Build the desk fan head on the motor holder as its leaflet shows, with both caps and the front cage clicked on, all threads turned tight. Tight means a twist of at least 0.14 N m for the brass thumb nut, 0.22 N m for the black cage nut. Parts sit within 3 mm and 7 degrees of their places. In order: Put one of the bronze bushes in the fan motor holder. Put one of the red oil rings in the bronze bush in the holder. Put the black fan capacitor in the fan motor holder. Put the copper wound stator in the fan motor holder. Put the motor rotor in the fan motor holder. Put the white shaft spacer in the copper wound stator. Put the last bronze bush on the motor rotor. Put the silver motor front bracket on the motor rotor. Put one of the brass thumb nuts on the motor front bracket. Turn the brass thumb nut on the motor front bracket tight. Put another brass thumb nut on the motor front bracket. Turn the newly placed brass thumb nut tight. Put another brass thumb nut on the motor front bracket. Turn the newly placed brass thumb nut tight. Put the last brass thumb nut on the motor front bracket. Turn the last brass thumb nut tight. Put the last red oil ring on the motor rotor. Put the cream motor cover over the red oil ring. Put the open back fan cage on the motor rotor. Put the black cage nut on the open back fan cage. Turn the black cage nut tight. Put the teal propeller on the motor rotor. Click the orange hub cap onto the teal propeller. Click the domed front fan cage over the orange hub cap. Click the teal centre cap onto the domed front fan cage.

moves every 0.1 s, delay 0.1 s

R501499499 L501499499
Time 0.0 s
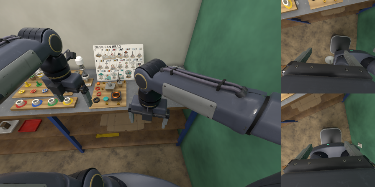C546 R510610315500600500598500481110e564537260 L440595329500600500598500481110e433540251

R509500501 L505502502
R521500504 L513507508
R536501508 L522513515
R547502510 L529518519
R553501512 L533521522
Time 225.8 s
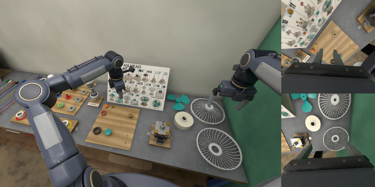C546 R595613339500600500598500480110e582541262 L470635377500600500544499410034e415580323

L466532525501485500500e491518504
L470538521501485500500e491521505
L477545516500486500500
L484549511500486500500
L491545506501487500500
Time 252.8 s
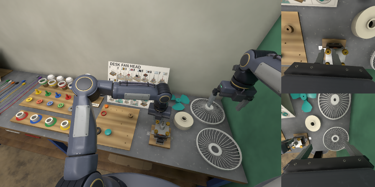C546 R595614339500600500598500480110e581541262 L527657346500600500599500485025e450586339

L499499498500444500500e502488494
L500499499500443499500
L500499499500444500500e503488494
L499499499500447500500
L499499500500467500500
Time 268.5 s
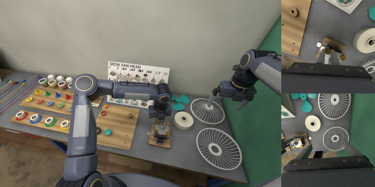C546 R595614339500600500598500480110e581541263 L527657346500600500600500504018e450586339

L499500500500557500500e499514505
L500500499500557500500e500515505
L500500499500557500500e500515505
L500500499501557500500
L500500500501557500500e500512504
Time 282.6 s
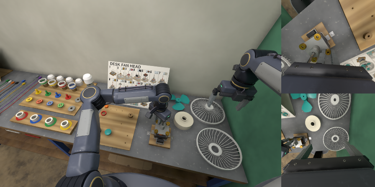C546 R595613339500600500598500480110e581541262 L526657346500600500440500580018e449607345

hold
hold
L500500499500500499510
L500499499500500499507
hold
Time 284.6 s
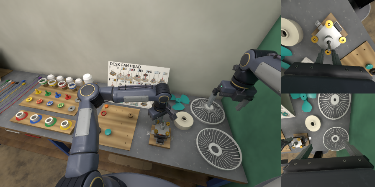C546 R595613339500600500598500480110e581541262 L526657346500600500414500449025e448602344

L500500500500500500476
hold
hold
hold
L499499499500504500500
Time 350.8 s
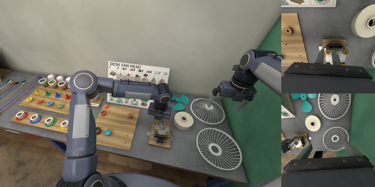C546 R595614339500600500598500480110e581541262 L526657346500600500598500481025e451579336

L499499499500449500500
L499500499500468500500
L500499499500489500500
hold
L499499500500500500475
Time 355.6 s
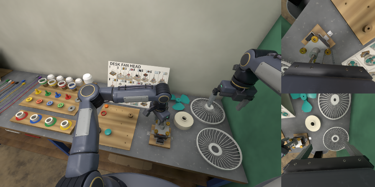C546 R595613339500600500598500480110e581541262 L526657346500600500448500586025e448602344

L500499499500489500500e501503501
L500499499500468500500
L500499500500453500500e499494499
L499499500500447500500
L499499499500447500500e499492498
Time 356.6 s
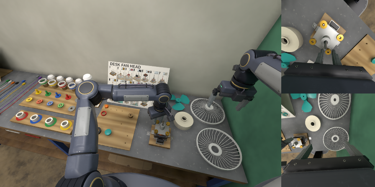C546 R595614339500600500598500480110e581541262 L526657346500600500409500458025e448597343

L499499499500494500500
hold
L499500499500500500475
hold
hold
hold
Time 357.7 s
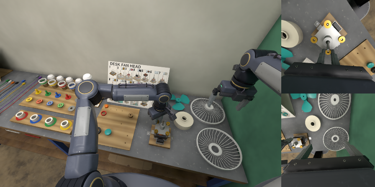C546 R595613339500600500598500480110e581541262 L526657346500600500408500460018e448596342

L499499499500520500500
L499499499501508500500
hold
hold
L499499499499523500500e500508502
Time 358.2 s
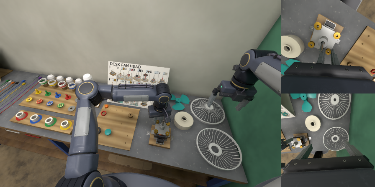C546 R595613339500600500598500480110e581541262 L526657346500600500401500484018e448597343

L499499499500541500500
L499499499500533500500
hold
hold
L499499499500501500500
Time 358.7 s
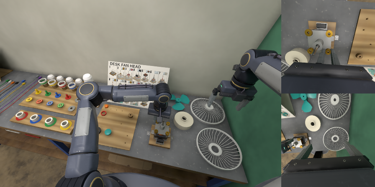C546 R595613339500600500598500480110e581541262 L526656346500600500403500524019e448599343

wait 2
L499499499500522500500e500507502
L499499499500540500500
L499500499500530500500
L499500499500512500500
L499500499500504500500
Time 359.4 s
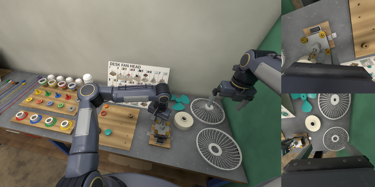C546 R595614339500600500598500480110e581541262 L526657346500600500418500557018e448601344

hold
L499500499500505500500
L499500499500523500500e499506501
L499500499500539500500
L499500500500531500500e501509502
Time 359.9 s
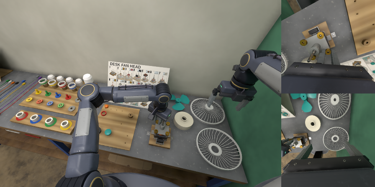C546 R595614339500600500598500480110e581541262 L526657346500600500427500568019e448602344

L500499500500513500500
hold
hold
L499499499501500499510
L499499499501500499507
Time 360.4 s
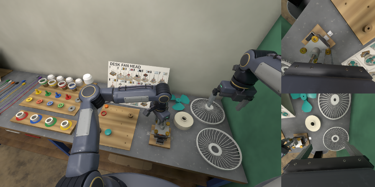C546 R595614339500600500598500480110e581541262 L526657346500600499449500586019e449604345

L499499499500500500500
hold
hold
L500500499
L500500499500496500500
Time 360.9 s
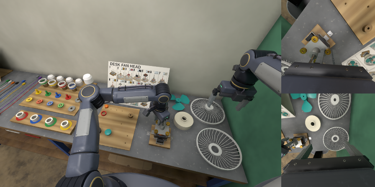C546 R595614339500600500598500480110e581541262 L526657346500600500449500586026e448604344

L500499499500478500500
L500499500500459500500e498492498
L499499500500449500500e499492498
L499500499500446500500e499495499
L499499499501447500500
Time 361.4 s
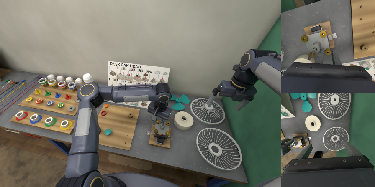C546 R595613339500600500598500480110e581541262 L526657346500600500409500542026e448601344

L499500499500446500500e500492498
L500499499500448500500
L500499499500451500500e501492498
L500499499500469500500
L499500499500487500500
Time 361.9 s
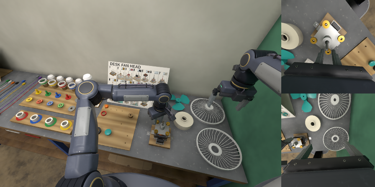C546 R595614339500600500598500480110e581541262 L526657346500600500412500452026e448596343

hold
L499499499500500500475
L500499499500501500500
hold
hold
hold
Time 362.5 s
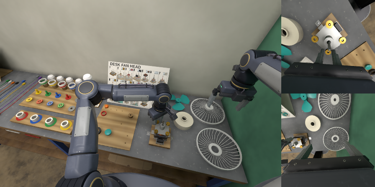C546 R595614339500600500598500480110e581541262 L526657346500600500414500449026e448596343

hold
L499499499500503500500
L499499499500522500500
L499499499500538500500e500509502
L499499499500529500500
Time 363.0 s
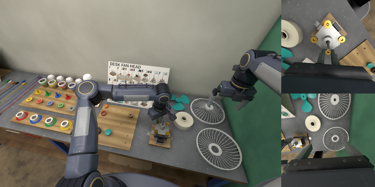C546 R595614339500600500598500480110e581541262 L526657346500600500408500460018e448596343

L499499499500513500500
hold
hold
L499499499500523500500
L499499499500542500500e500507502
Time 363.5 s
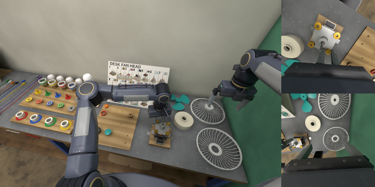C546 R595613339500600500598500480110e581541262 L526656346500600500401500484018e448598343

L499500499500532500500
hold
hold
hold
L499500499500522500500
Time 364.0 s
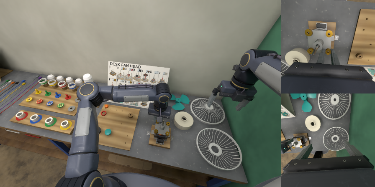C546 R595613339500600500598500480110e581541262 L526657346500600500403500524019e448600344

L499500499500541500500e500509502
L499500499500532500500
L499500499500512500500
hold
hold
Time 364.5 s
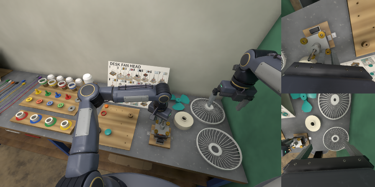C546 R595613339500600500598500480110e581541262 L526656346500600500419500558018e448602344

L499500499500524500500
L499500499500542500500e501508502
L499499500500532500500
L500499500
hold
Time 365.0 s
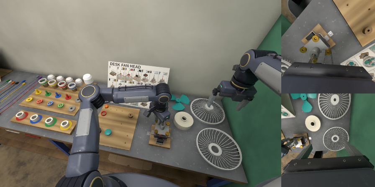C546 R595614339500600500598500480110e581541262 L526657346500600500447500585019e449604345

hold
L500499500501500499510
L499499500501500499507
hold
L500499499
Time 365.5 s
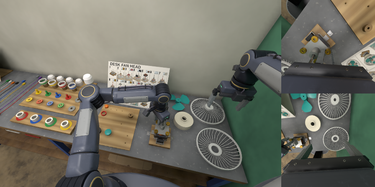C546 R595614339500600500598500480110e581541262 L526657346500600500449500586028e448604344

L500500498500488500500
L500500499500467500500e501496499
L499499499500453500500
L499499499500447500500e500492498
L500499499500446500500
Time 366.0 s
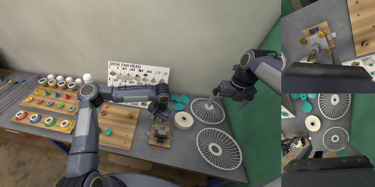C546 R595613339500600500598500480110e581541262 L526656346500600500414500551026e448601344

L500500499500446500500e501494499
L499499499500447500500
L499499499500447500500e500492498
L499499499500458500500
L500499499500479500500
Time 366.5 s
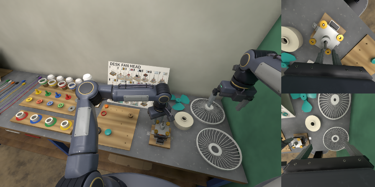C546 R595614339500600500598500480110e581541262 L526657346500600500409500458026e448597343

hold
hold
L499500499500501500475
hold
hold
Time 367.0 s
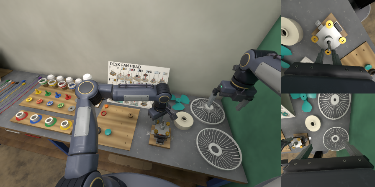C546 R595614339500600500598500480110e581541262 L526657346500600500414500449026e448596343

hold
hold
hold
L499499499500511500500
L499499499500532500500e500508502
L499499499500536500500
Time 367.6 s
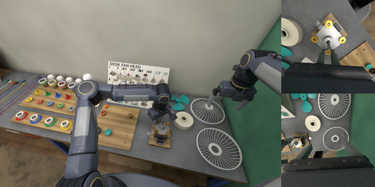C546 R595614339500600500598500480110e581541262 L526657346500600500411500454019e448596343

L499499499500521500500
hold
hold
L499499499500523500500
L499499499500542500500e500508502
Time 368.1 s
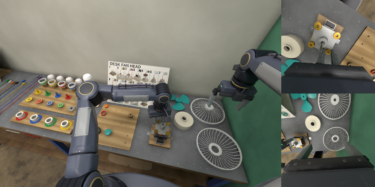C546 R595613339500600500598500480110e581541262 L526657346500600500401500484018e448598343

L499499499500533500500
L499499499500513500500
hold
hold
L499499499500522500500
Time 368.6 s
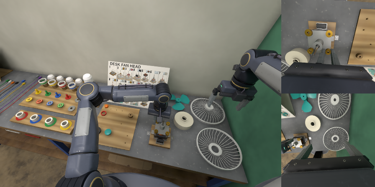C546 R595613339500600500598500480110e581541262 L526656346500600500403500524019e448600343

L499499499500540500500e501508502
L499499500500531500500
L499500500500512500500
hold
L499500499
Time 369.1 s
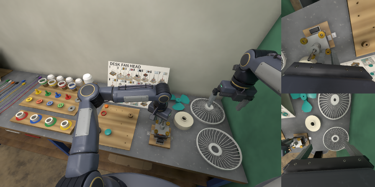C546 R595613339500600500598500480110e581541262 L526657346500600500419500559018e448602344

L499500499500505500500
L499500499500523500500
L499499499500539500500e501508502
L499499499500530500500
L499499500501513499500
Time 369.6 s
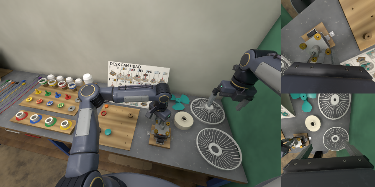C546 R595614339500600500598500480110e581541262 L526657346500600500440500580019e448603344

hold
L499500499500500500500
L499500499500499500510
L499500499500499500507
hold
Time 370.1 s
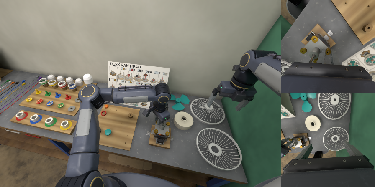C546 R595614339500600500598500480110e581541262 L526657346501600500449500586019e448604344

hold
L500499499500496500500
L500499499500478500500
L500499499500459500500e502495499
L499499500500448500500
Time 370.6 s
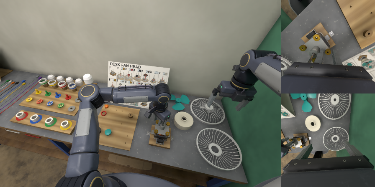C546 R595614339500600500598500480110e581541262 L526657346500600500432500573026e448603344

L499499500500446500500e500492498
L500499499500447500500
L500499499500447500500e501492498
L499499499500446500500
L499499499500450500500e500493498
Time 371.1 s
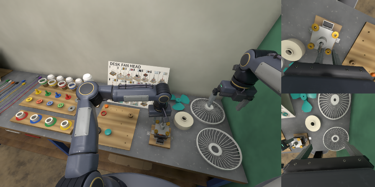C546 R595613339500600500598500480110e581541262 L526657346500600500401500484026e448598343

L500499499500469500500
L500500499500488500500
L499500499500498500500
L499499499500500500475
hold
hold
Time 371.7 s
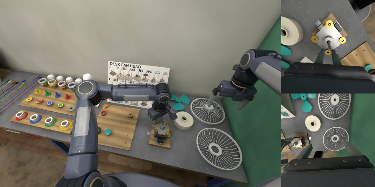C546 R595613339500600500598500480110e581541262 L526656346500600500414500449026e448596343

hold
hold
hold
L499500499500504500500
L499500499500522500500
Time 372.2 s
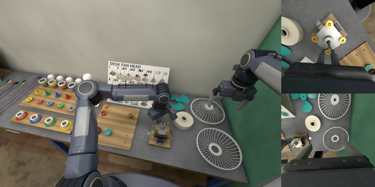C546 R595613339500600500598500480110e581541262 L526656346500600500414500449019e448596343

L500500499500538500500e500507502
L499500499500529500500
L499500499500512500500
hold
hold
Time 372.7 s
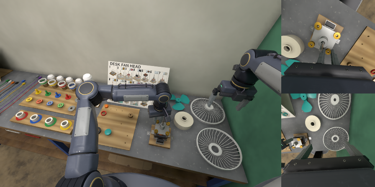C546 R595613339500600500598500480110e581541262 L526656346500600500401500484018e448598343

L499500499501523500500e500507502
L499500499501541500500
L499500499500532500500
L499499499500514500500
hold
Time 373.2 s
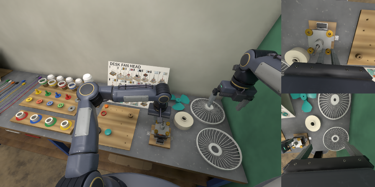C546 R595613339500600500598500480110e581541262 L526657346500600500403500524019e448600344

hold
L499499499500522500500e501508502
L499499499500540500500
L499500500500530500500
L499500499500513500500
